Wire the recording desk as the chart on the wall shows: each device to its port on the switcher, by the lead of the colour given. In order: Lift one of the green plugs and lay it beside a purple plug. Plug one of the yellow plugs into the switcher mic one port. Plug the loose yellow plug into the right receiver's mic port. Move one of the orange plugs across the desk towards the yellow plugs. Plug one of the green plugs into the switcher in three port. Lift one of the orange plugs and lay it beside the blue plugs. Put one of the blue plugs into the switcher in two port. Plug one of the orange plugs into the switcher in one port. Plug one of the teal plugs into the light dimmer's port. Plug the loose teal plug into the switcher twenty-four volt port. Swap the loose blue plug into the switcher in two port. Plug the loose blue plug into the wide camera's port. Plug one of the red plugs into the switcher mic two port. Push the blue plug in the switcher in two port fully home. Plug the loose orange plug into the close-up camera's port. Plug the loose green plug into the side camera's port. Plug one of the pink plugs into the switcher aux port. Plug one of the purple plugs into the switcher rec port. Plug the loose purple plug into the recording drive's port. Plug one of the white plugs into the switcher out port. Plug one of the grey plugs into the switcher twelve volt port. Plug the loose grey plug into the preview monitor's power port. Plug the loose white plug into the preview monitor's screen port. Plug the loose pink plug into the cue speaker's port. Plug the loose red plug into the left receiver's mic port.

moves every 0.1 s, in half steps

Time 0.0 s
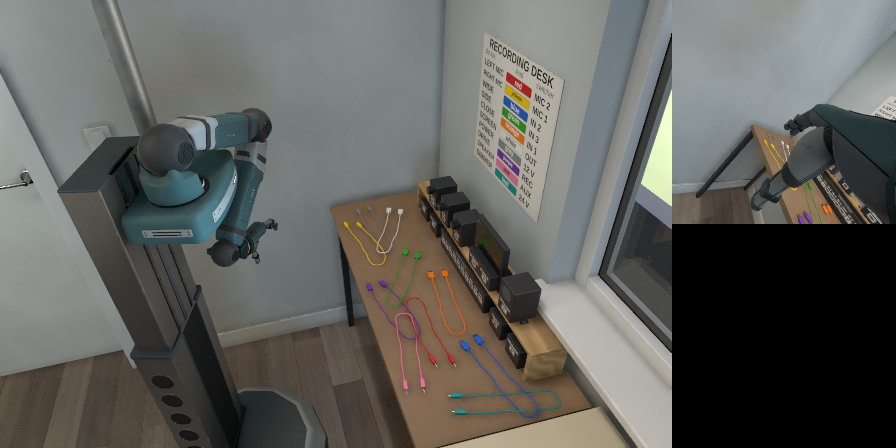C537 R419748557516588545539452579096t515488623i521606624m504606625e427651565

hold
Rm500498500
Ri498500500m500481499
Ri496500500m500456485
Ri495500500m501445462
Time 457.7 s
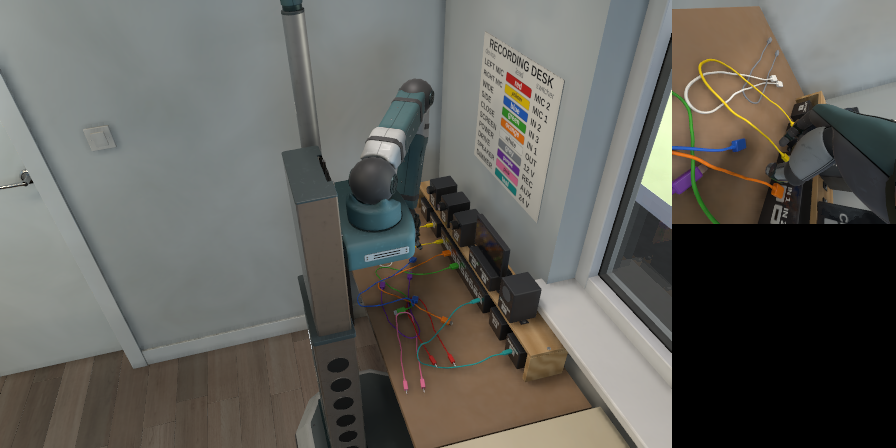C537 R544782587537593500496501600019t515523624i516571626m506543574e541648584

B497500500
B488500500
B472500500
B458500500
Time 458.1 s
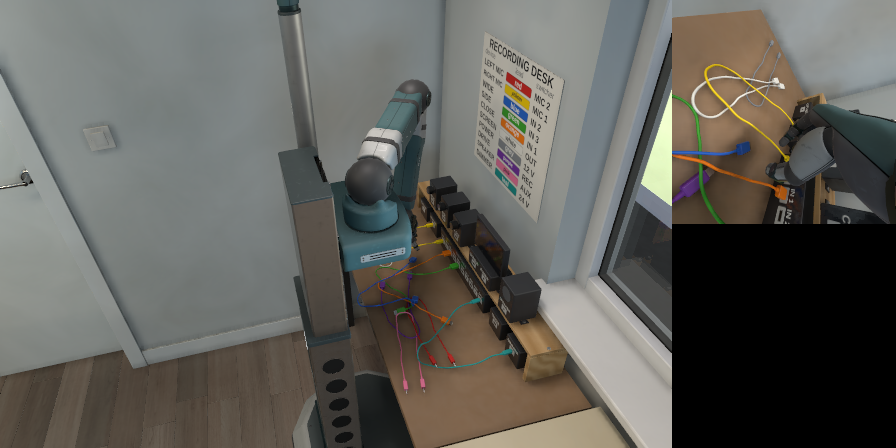C537 R540783586537593500496501600019t515523624i516571626m506543574e536648582

B448500500
B445500500
B448500500
B457500500
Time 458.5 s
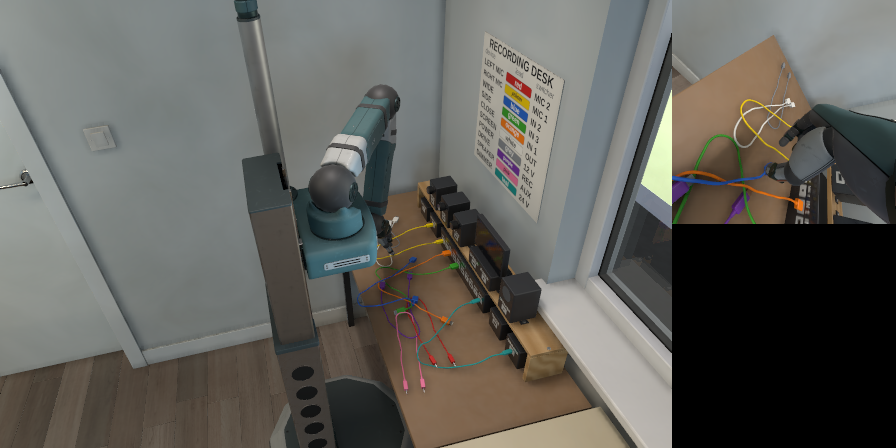C537 R517782581538593500496501600019t515523624i516571626m506543574e514648578

B471500500
B487500500
hold
hold
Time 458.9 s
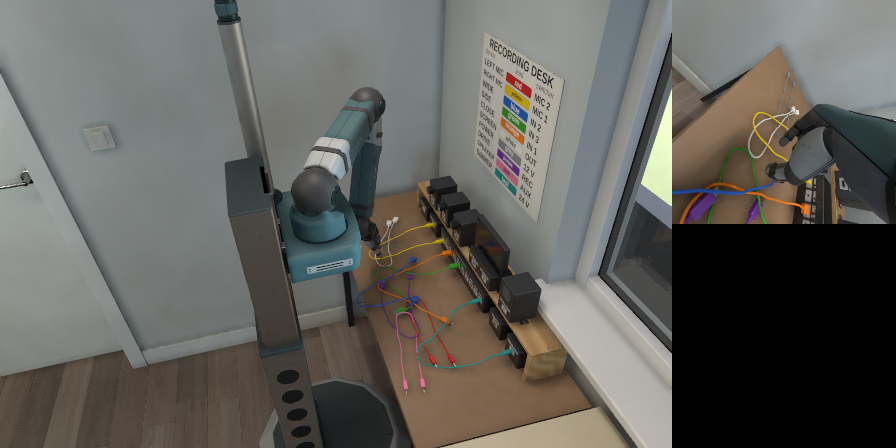C537 R510782579538593500496501600019t515523624i516571626m506543574e507648576

hold
hold
hold
hold
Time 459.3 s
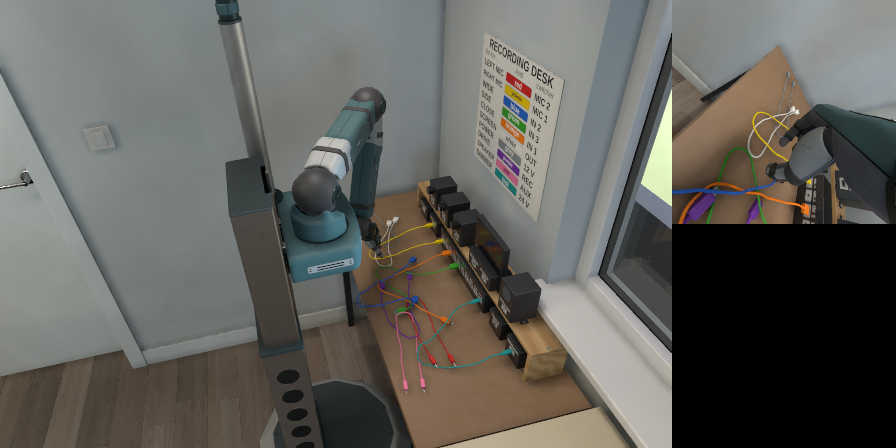C537 R510782579537593500496501600019t515523624i516571626m506543574e507648576

hold
hold
R514502503502494490500t500497500i499502500
R527504508507490481500
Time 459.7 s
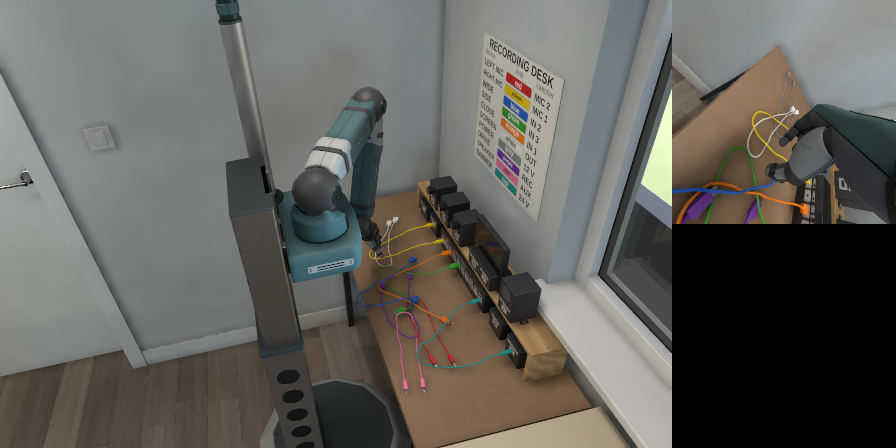C537 R511782580540592501495501600020t515523624i515571626m506543574e507649576

R535504510508488475500i500502500
R537504511506486473500
R531506507504488476500
R523504506504492482500
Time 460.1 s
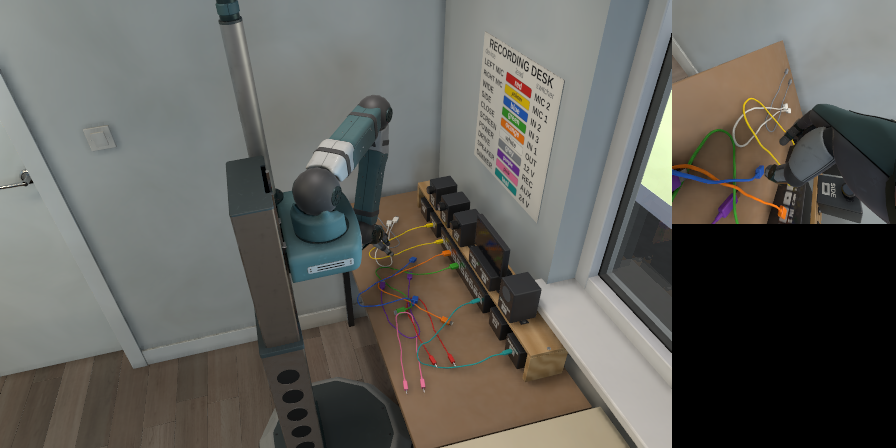C537 R519783582555583510486498599023t515521624i515573626m506543574e511654575

R514502503502496490500
hold
hold
hold
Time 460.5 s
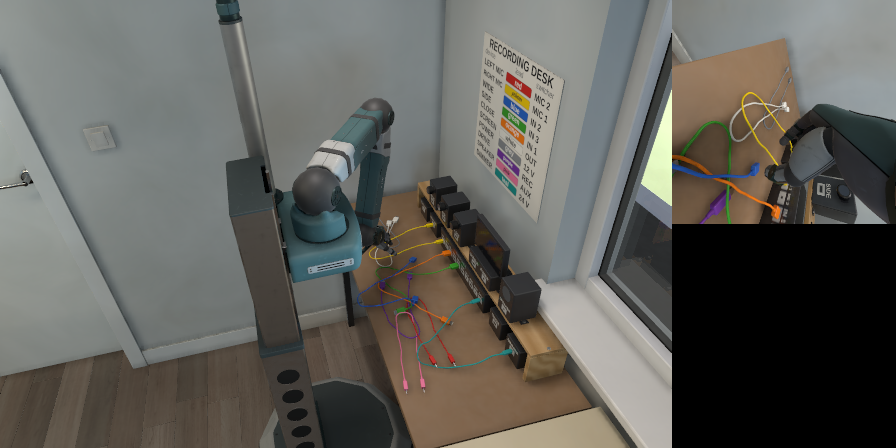C537 R521783583558581511484498599023t515521624i515573626m506543574e512656575

B504500500
B515500500
B531500500
B545500499
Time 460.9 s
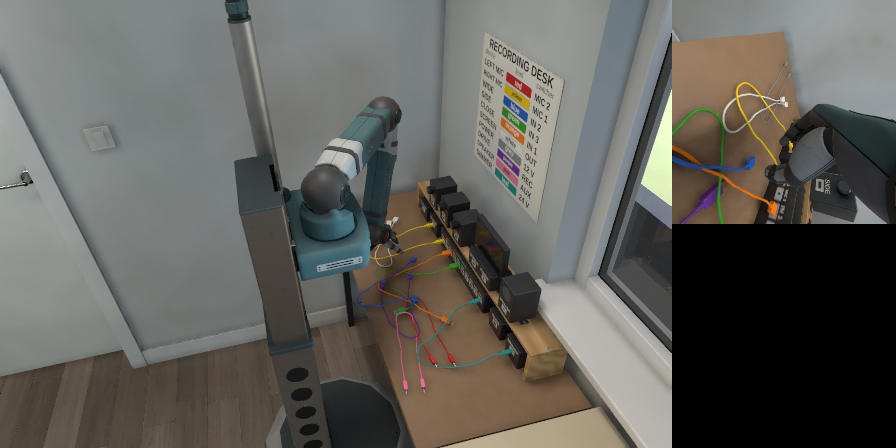C537 R529783584558580511484498599023t515521624i515573626m506543574e518656576

B553500499
B554500499
B549500499
B538500500
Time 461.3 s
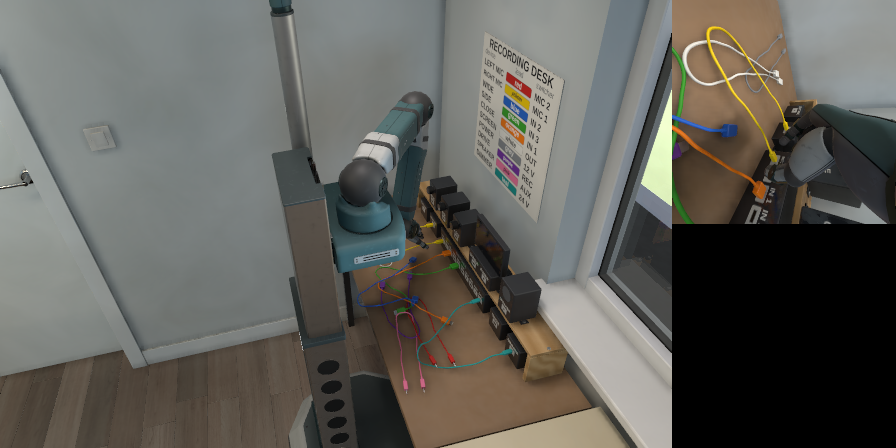C537 R551784589558581511484498599023t515521624i515573626m506543574e540656581

B523500500
hold
hold
hold
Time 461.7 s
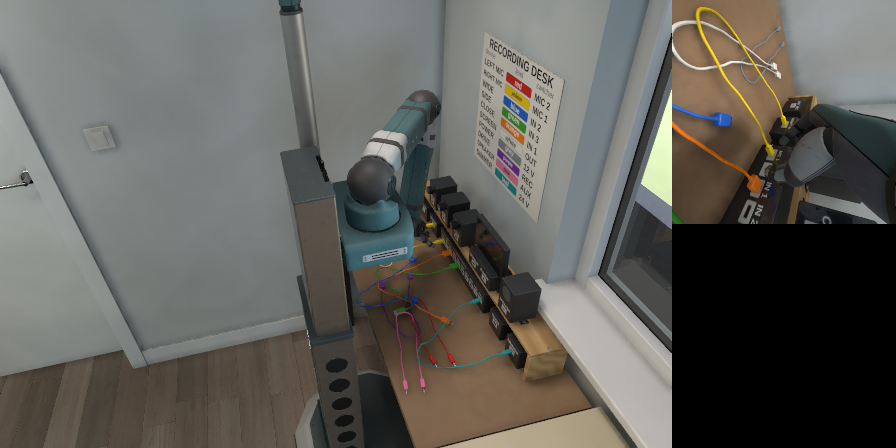C537 R554783590558581511484498599023t515521624i516573626m506543574e545656582

hold
hold
hold
hold
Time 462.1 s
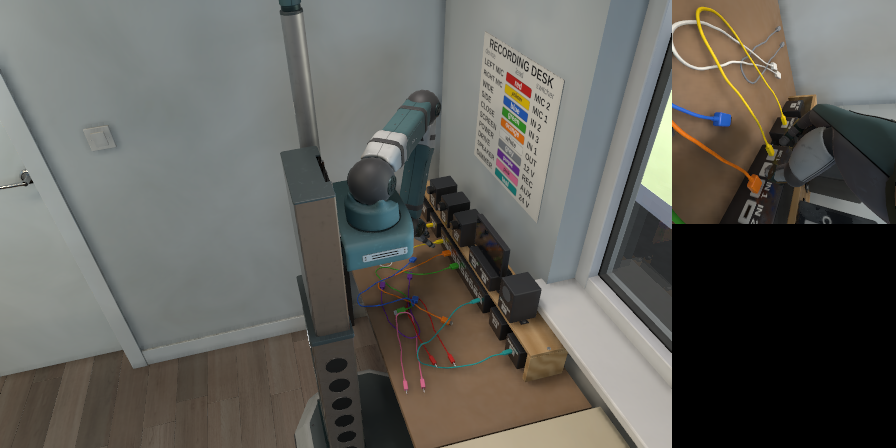C537 R554783590558581511484498599023t515521624i515573626m506543574e545656582

R484504496501492494500
R469508493503484486500
R457510490504478482500
R455512489505476481500
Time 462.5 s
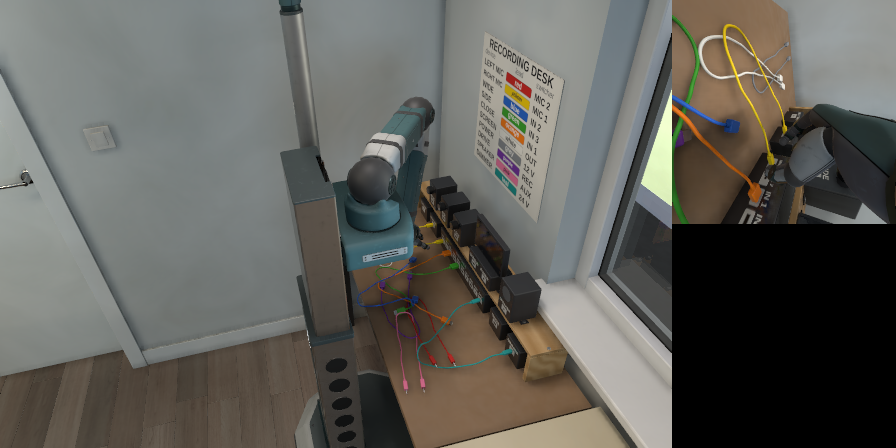C537 R547785589563575520472498596023t515521624i516573626m506543574e542662585

R453516489505474479500
R453518491507474479500
R455528491507476481500
R463536491506480485500
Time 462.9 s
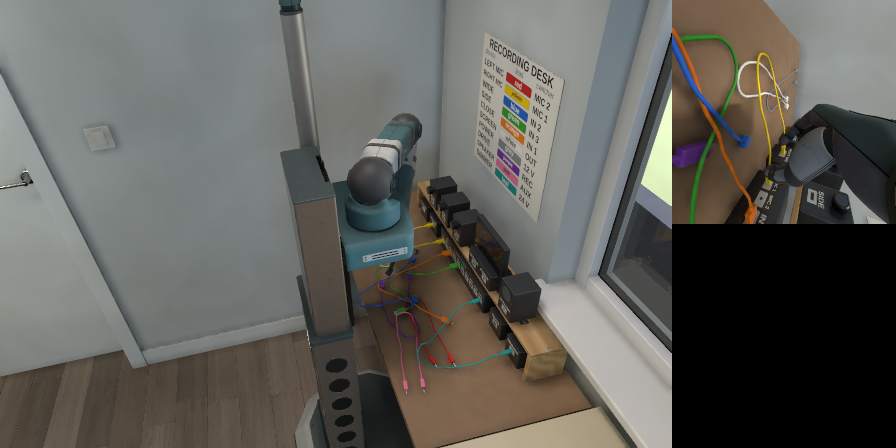C537 R538789587569564535455499589023t515521624i516573626m506543574e533675588

R479536495502488490500
R492530498
R498518500
R498508500
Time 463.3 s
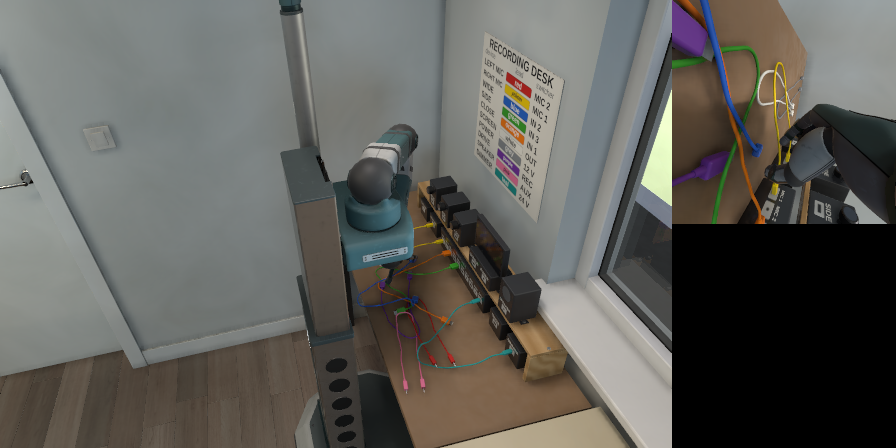C537 R537794587569562538452500588023t515521624i516573626m506543574e531683587

hold
hold
hold
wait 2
R505514505t500499500
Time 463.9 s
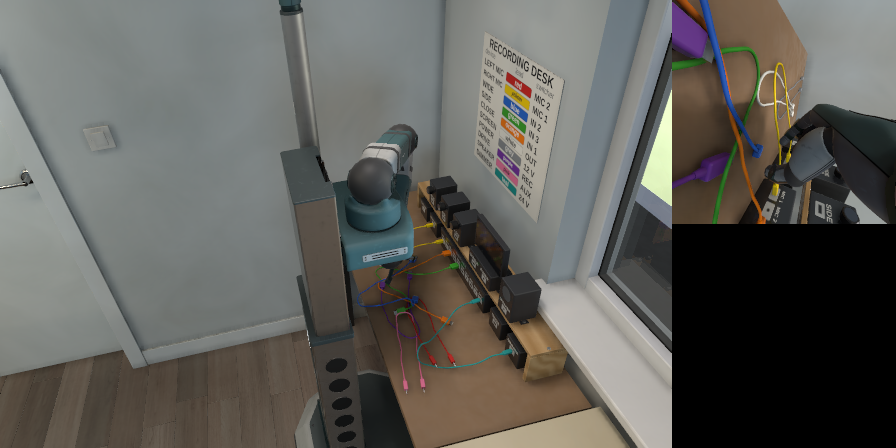C537 R537795587569562538452500588023t515521624i516573626m506543574e530683587

R508530510500502500500
R508532508
R505526505
R501522502
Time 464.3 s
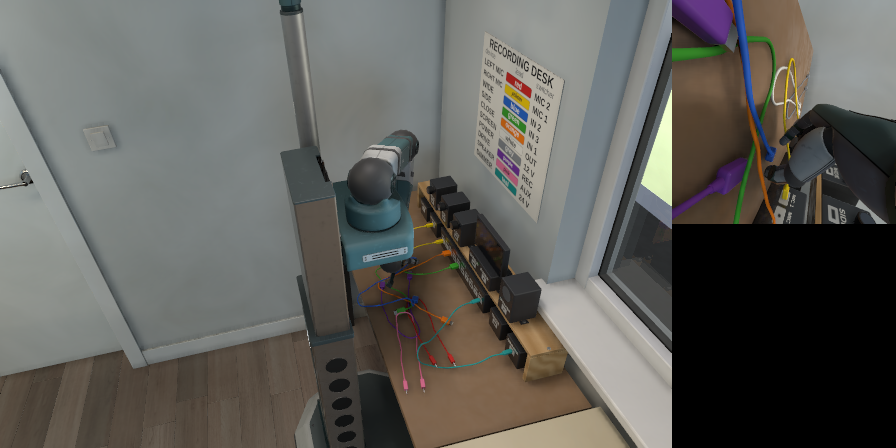C537 R538801589570562537453500588024t515520624i516573626m506543574e531688586

R500518500
R500510500
hold
hold
Rt501505500i500494500
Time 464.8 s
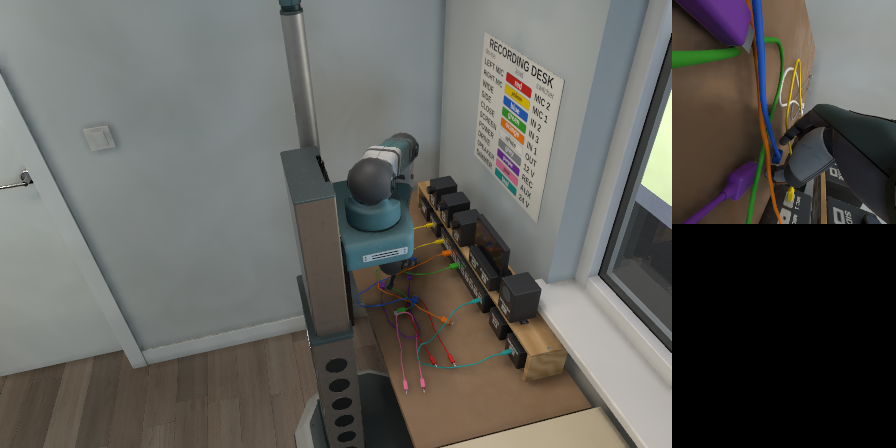C537 R538803589570562537453500588023t515520624i516573626m506543574e531690586

hold
Rt500505500i499494500
Rt500504500i500493499
Rt500504500i500493500
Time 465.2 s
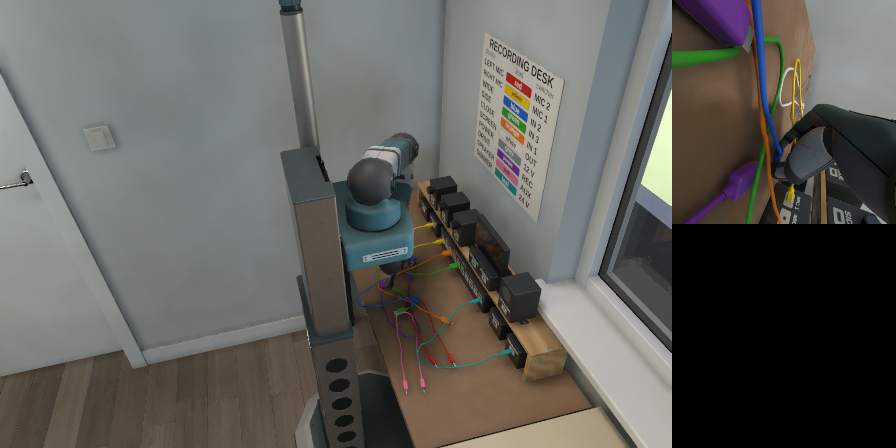C537 R538803589569562537453500588013t515526624i515565626m506543574e531690586

Rt500504500i500494500
Rt500504500i500494500
Rt500502500i500496499
Rt500504499i501495498m500500498
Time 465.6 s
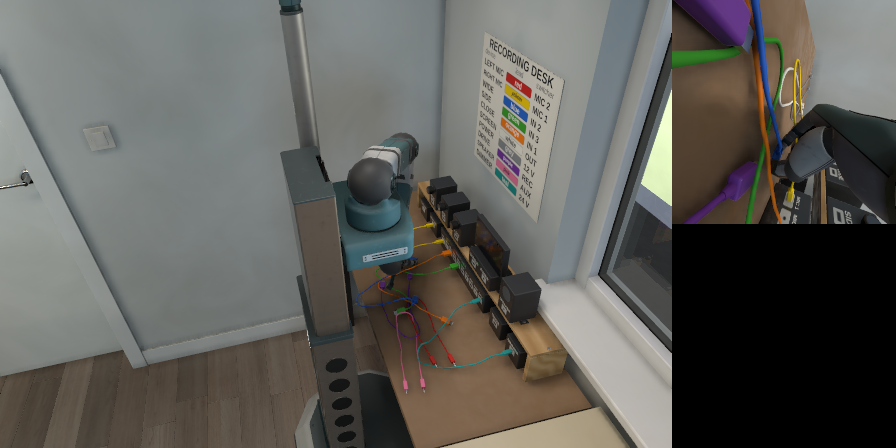C537 R538803589569562537453500588010t515528625i515561626m506543574e531690586

Rm501500497
Rt500508498i501493498
Rm500500497
Rt500507499m500500497
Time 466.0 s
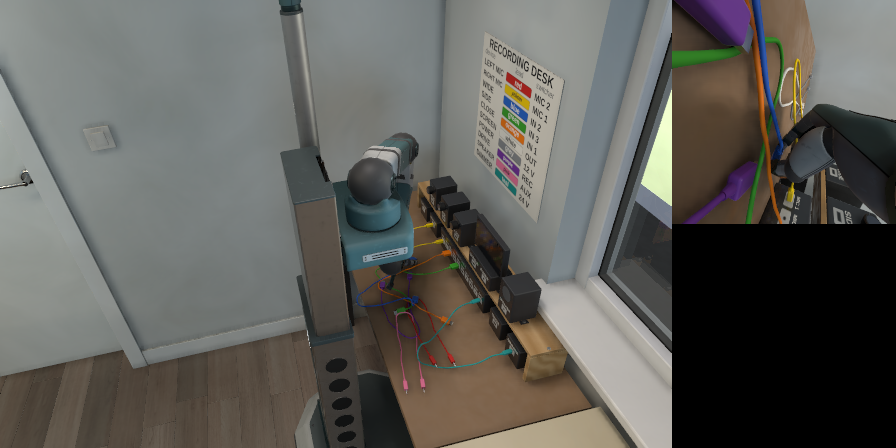C537 R538803589569562537453500588009t515529624i515561625m506543570e531690586

Rm500500497
hold
R500504500m500501498
R500506500
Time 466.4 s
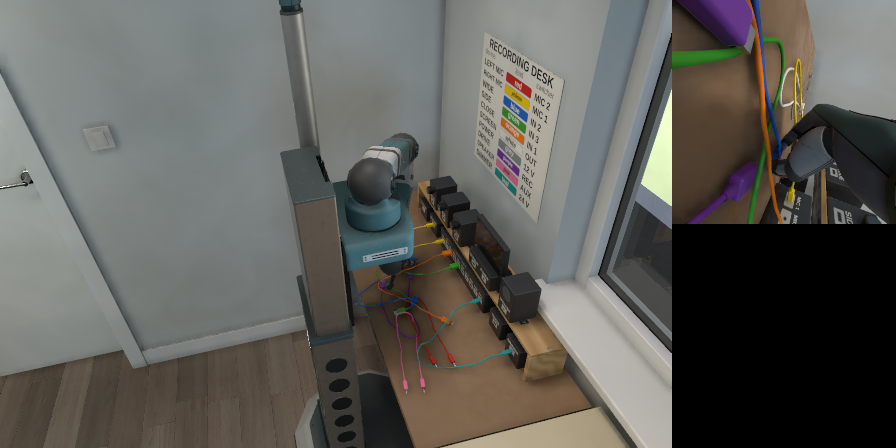C537 R538803589570562537453500588009t515529625i515561626m507544568e531690586

hold
hold
hold
Rt501511497i502489497
Rt502517495i503483495m500500499
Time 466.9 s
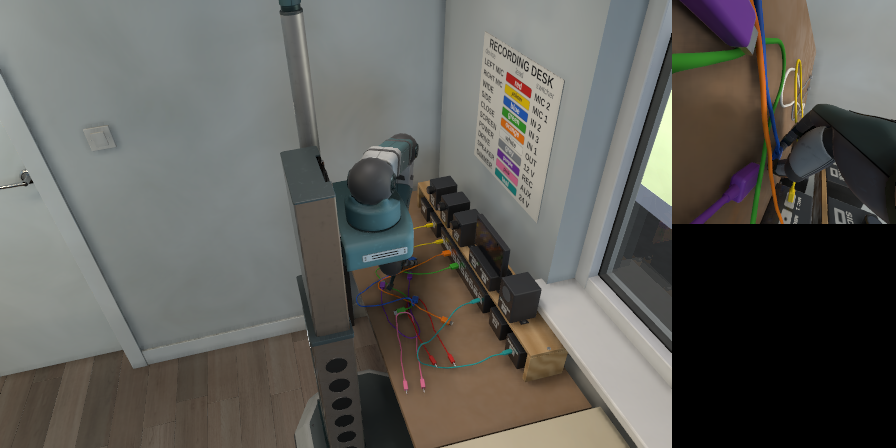C537 R538804589570562537453500588009t515529625i516560626m507544567e531690585

Rt502520494i503481493m500500497
Ri503481493
Rm500500497
hold
hold
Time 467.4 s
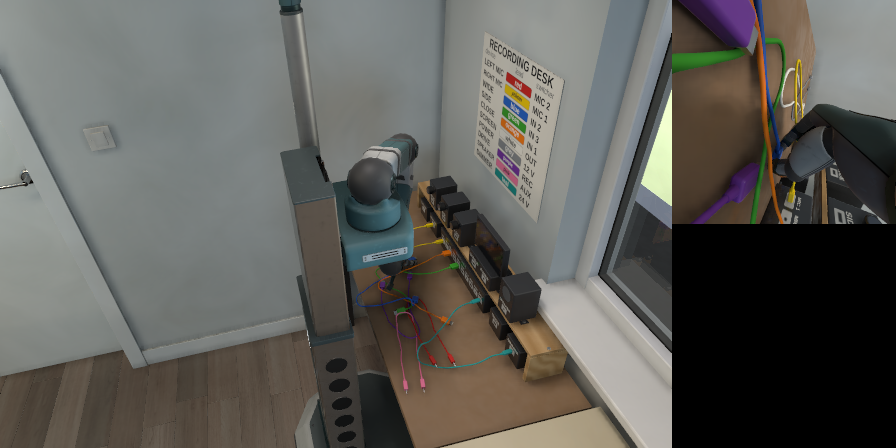C537 R538804589569562537453500588008t515529624i516559626m507545563e531690585

R502480499
R503456497500502500500
R512434493502504499500
R527428482503508495500
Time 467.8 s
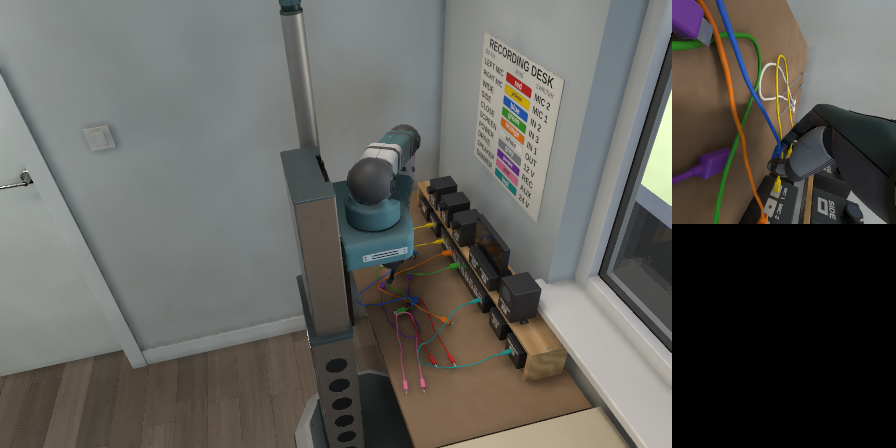C537 R540793588571561536455500589008t515530624i516560626m507545563e532683587

R547440468504514491500
R561462457507520487500
R569500452508522485500
R568532454506522485500
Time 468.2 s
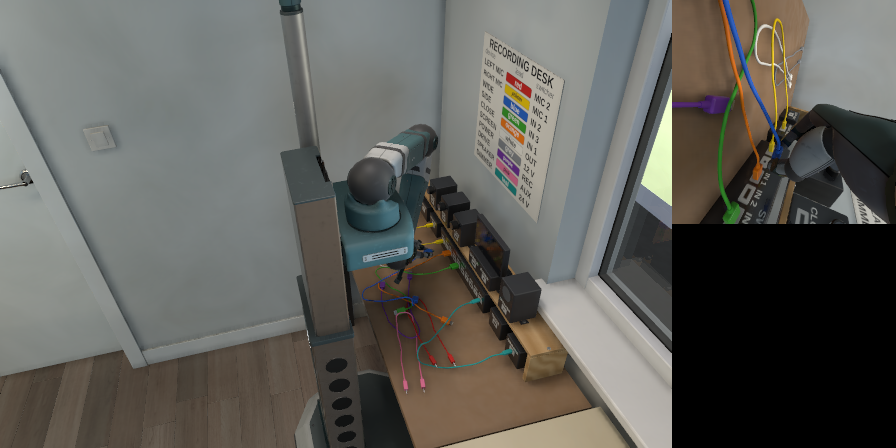C537 R552789579580553528467499594008t515530624i516560626m507545563e544682582

R561542469505520489500
R553538486501516494500
R542526497500512498500
R533512501500508498500
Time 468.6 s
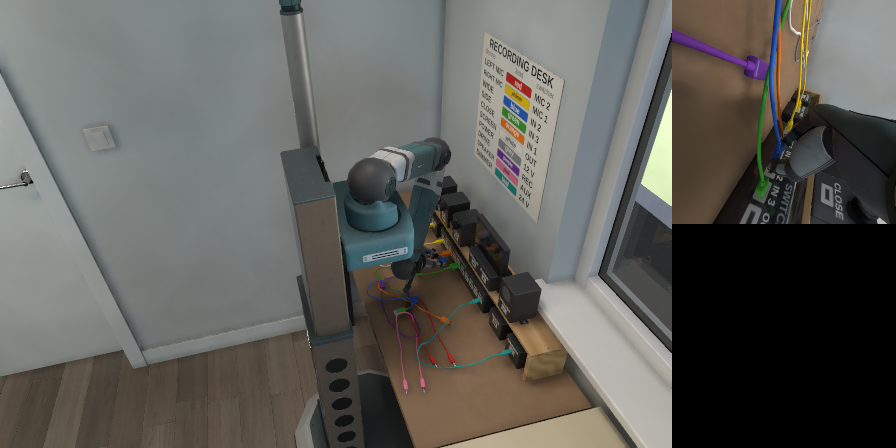C537 R562795576585549521477499597008t515530624i516560626m507545563e553690575

R518504502
hold
hold
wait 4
R504500501501502502500
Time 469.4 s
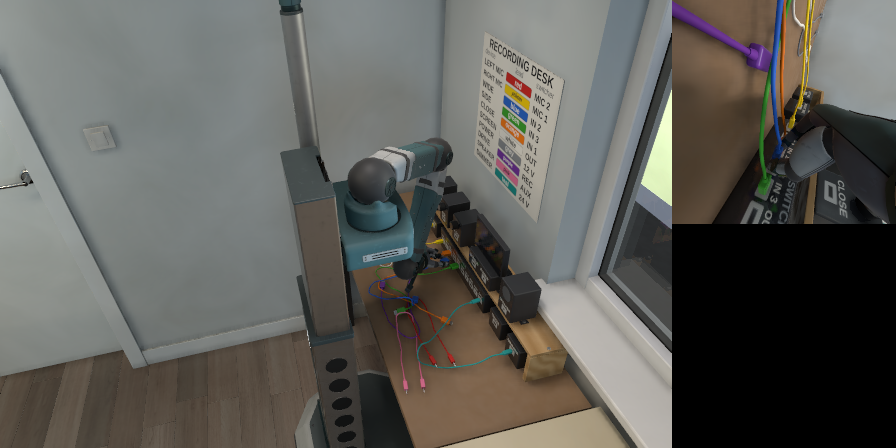C537 R564796576585549520478499598008t515530624i516560626m507545563e554690574

R510500502503504503500
R512500503504504501500
R512500503
R510500502502502500500
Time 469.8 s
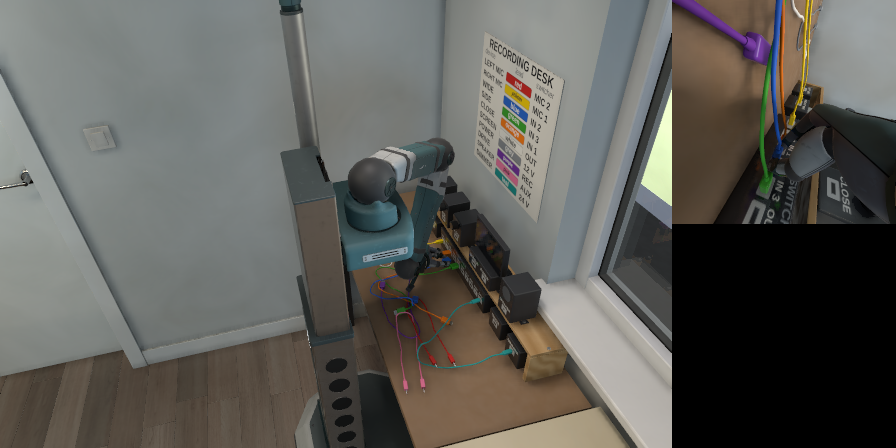C537 R566796577585549518481497598008t516530624i516560626m507545563e555689573

R510500502500502500500
R510500502500502500500
R510500502
R508500502
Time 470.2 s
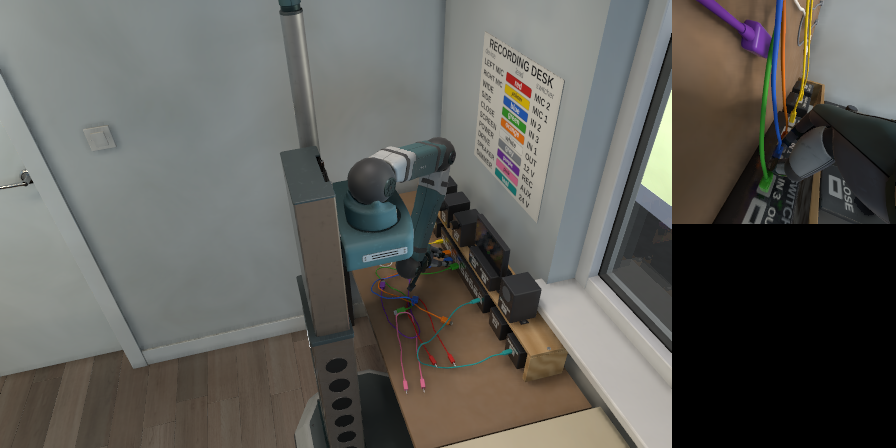C537 R567796577585549517482497598007t516530624i516559626m507545563e556689572

R507500504
hold
hold
hold
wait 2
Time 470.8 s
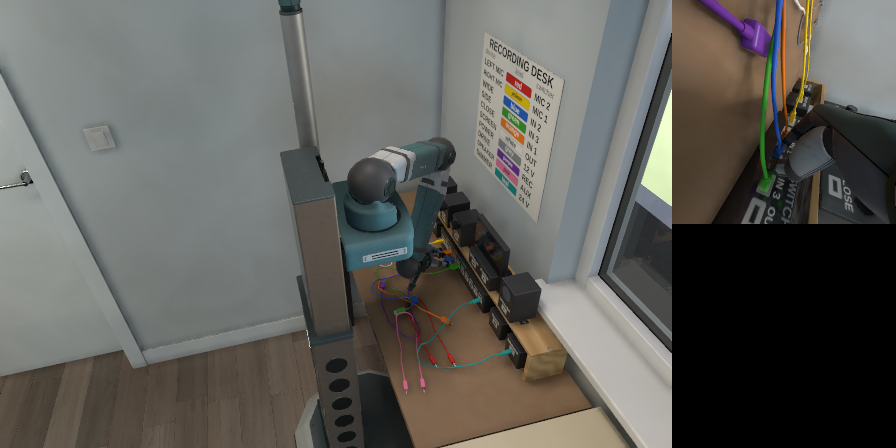C537 R567796577585549517482497598007t516530625i516559626m507544563e556689572

R509500504500502500500
R511502505
hold
hold
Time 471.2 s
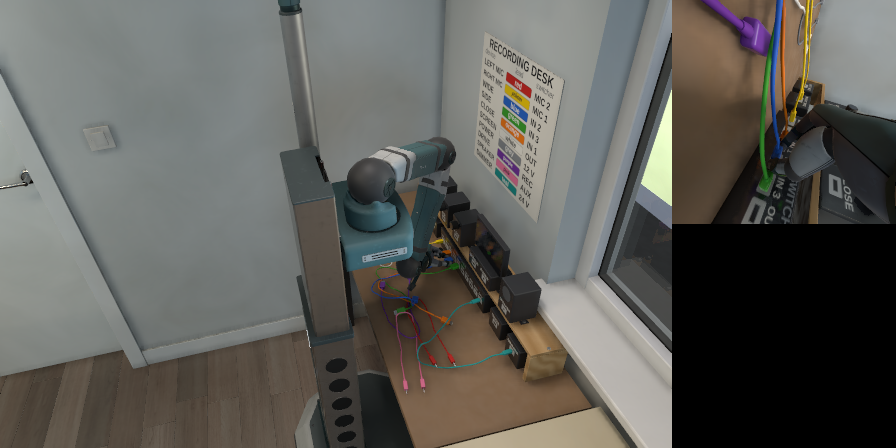C537 R568796577585549517482497598007t516530625i516559626m507544563e556688572

hold
hold
hold
hold
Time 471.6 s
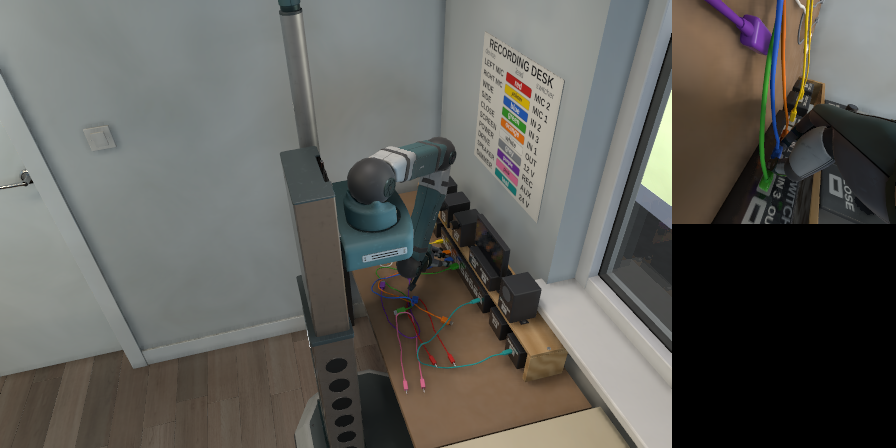C537 R568796577585549517482497598007t517530625i516559626m507544563e556688572

hold
hold
hold
hold
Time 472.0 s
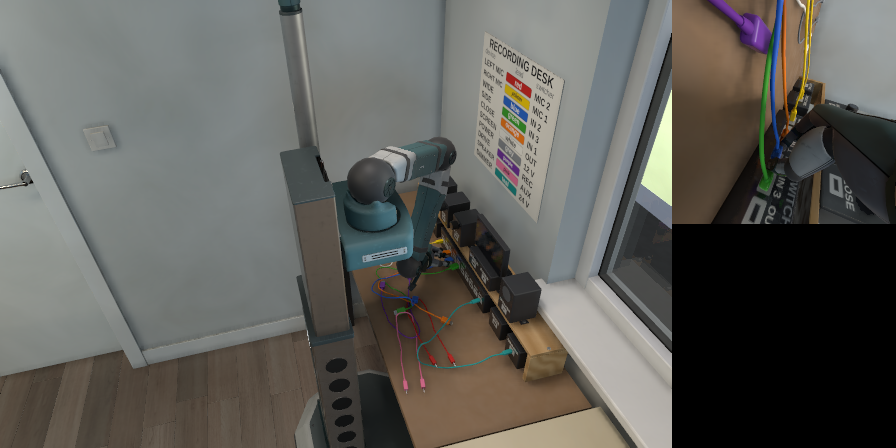C537 R568796577585549517482497598007t517530625i516559626m507544563e556688572

R505502505492494490500
R505502505484488480500t501527490i505475489
R509502506481486475500t500528488i505473487
R513502505481488475500t499528489m500501500
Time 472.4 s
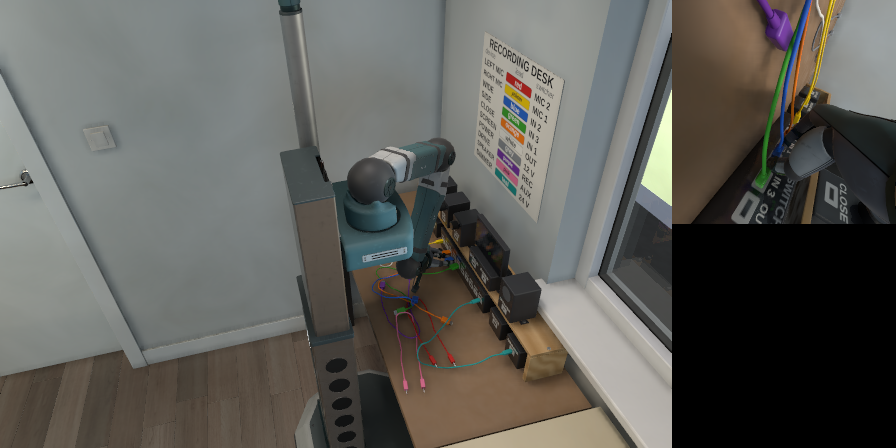C537 R569795577590539519475510596006t518531624i516560626m507545563e556689572

R519502507481488475500i505472487
R521504507481490475500
R519502508488494483500t499526490i505470486
R517502508497498493500
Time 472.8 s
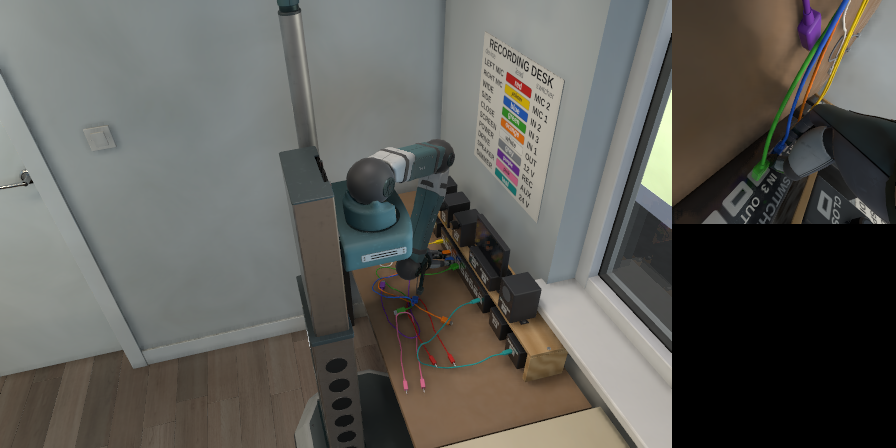C537 R569795577593530521471524593005t521534623i516561626m507545563e556690572

R512500509508506508500
R506500508518510521500
R501498506521514525500
R497498505523514526500
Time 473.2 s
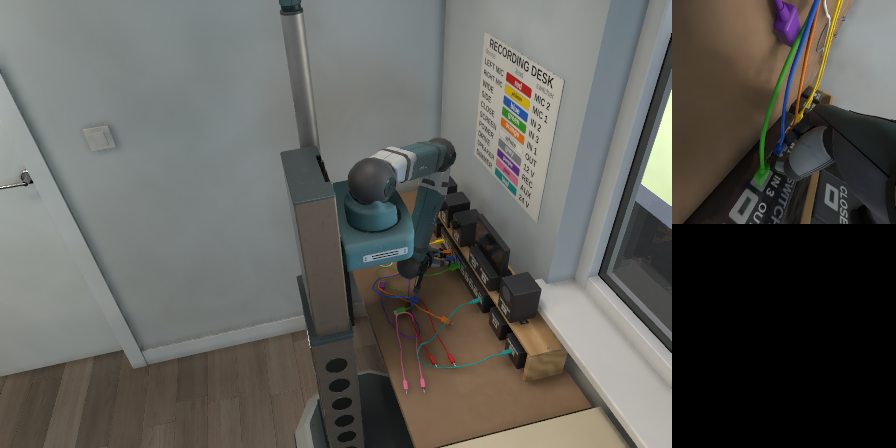C537 R569795577589541518476509597006t519532624i515560626m507545563e556689572

R497498505521512523500
R499498504518512521500t501527489i505472487
hold
R498500501503502505500
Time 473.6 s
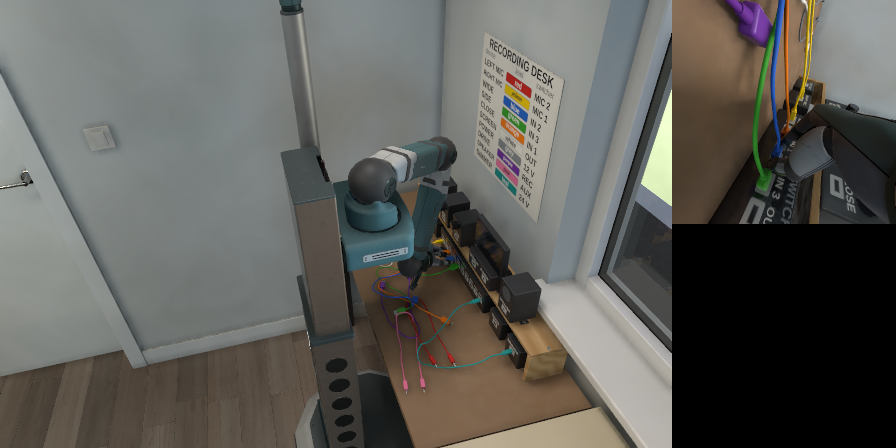C537 R569795578586549517482497598007t517530624i517559626m507545563e556688572

Rt503529488i504474488
hold
R498500500
hold
Rt504529488
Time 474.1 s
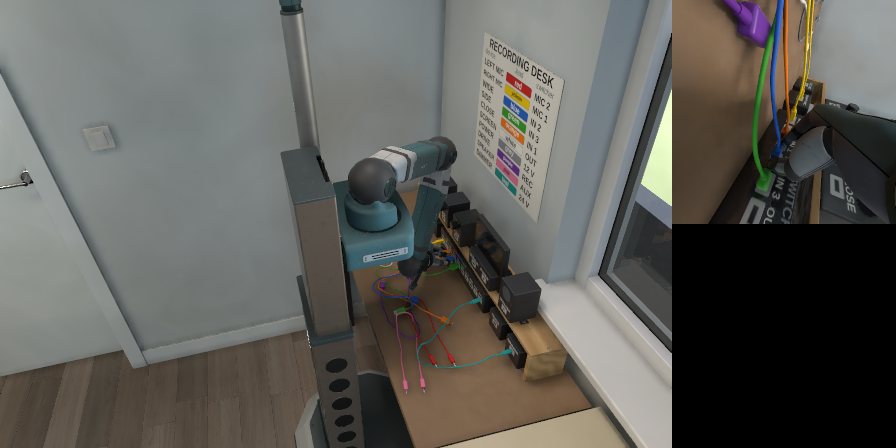C537 R569795578586549517482497598007t517530624i516559626m507545563e556688572

hold
Rt503522492i503480492
Rt501508498i501493498
Rt500499500i500501500
Rt500497500i500503500
Rt500497500i500503500
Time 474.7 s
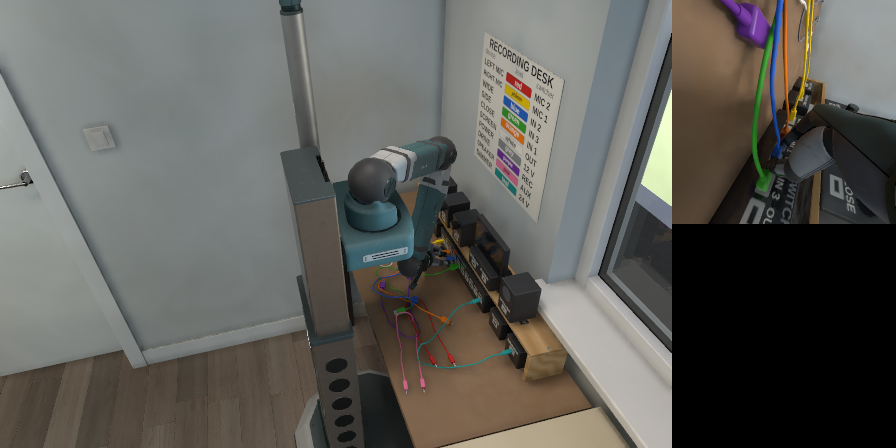C537 R569795578585549517482497598010t517528625i516560626m507545563e556688572

Ri500503500
Ri500504500
hold
Ri500505501
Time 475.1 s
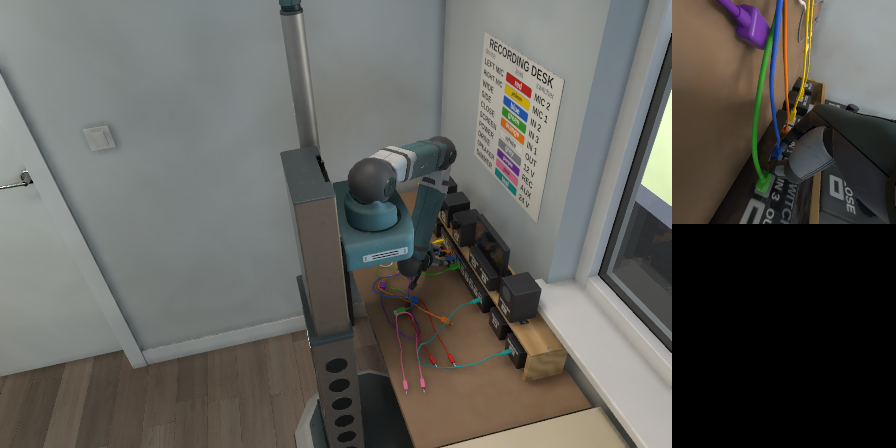C537 R569795578585549517482497598011t517527624i516560625m507545563e556688572

R496494499t501498500
R493484496t501495500i499511501m500500502
R487472485t500496500i499511500m500498504
R484468472500502500500t499501500i499505499m500498507
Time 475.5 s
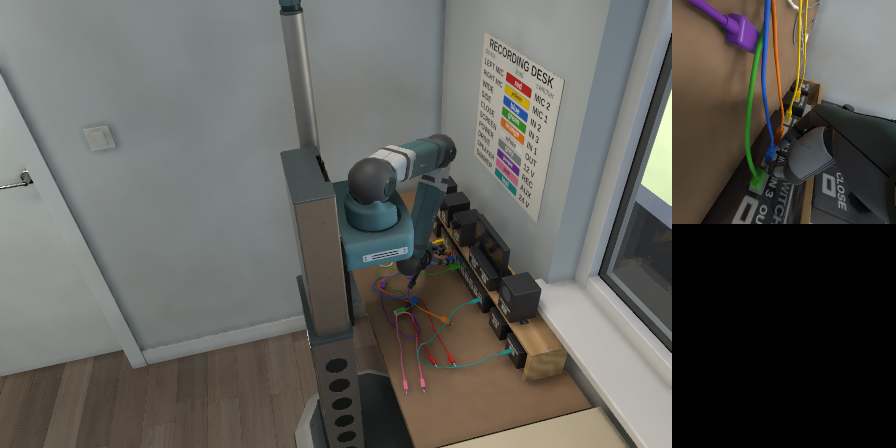C537 R567792577585549518482497598018t517524624i516569626m507545565e556686573

R489478477t498502500i500499499m500499508
R496492491t498503500i500496500
Rm499500503
Rm499500502
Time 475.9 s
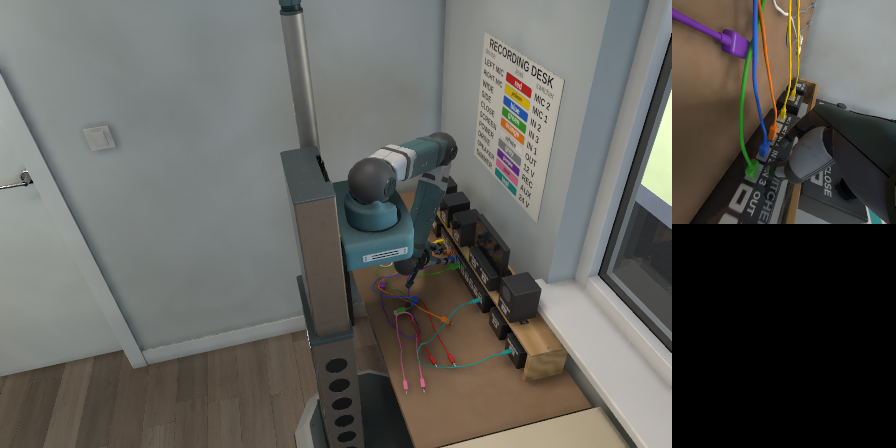C537 R566789574585549517482497598014t515526624i515568626m507544573e557685573

hold
hold
hold
R491498514501498506500t500505500i500494500
R481494526499494512500
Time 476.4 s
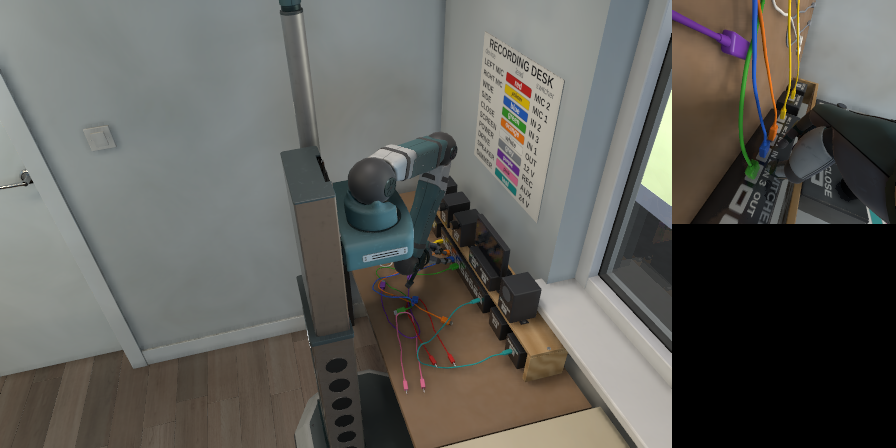C537 R565789575584551518482496598012t515527624i515566626m506543574e556684574

R475492535498492516500t500505500
R472494539498492516500t500503499i500496499
R476494533499494514500t500508498i501491497m500500498
R482496523500496510500t500501500i499500500m500500501
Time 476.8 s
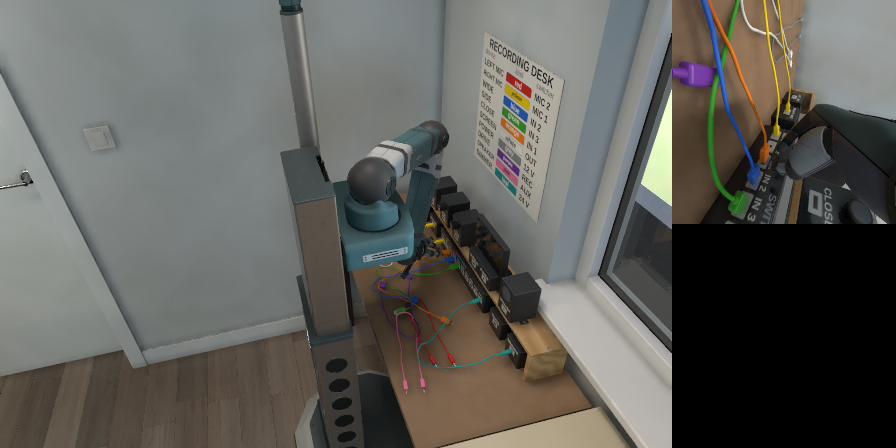C537 R560788582578559521477495597002t515534624i516558625m506543573e551677579

R489498512i500503501m500500501
hold
hold
hold
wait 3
